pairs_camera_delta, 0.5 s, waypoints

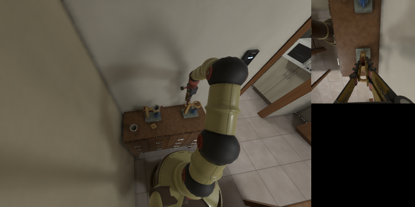R 302 -35 960, 7 58 81, -16 -79 59, 10. Camera 1020, 0 -59 -81

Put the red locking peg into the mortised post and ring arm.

position x=+0 y=+8 z=+8 grip=-4
